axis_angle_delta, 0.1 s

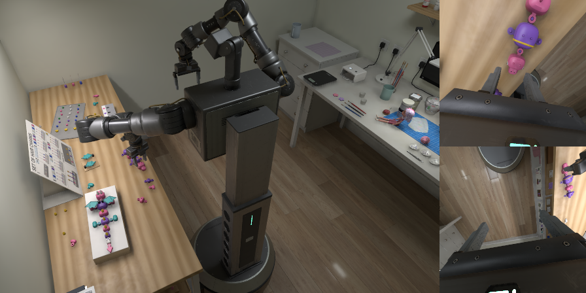R 456 34 417, 0 0 -100, 0 100 0, 110. L 389 371 61, 0 0 -100, 36 -93 0, 49. Base. Camera -896 548 1299, 65 -34 -68, -46 -89 0

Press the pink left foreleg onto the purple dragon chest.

right position: 0.0 0.0 0.0; rotation: 0.18 -0.98 0.08 0.1
left position: -4.4 -0.2 1.4; rotation: 0.00 0.00 1.00 17.0
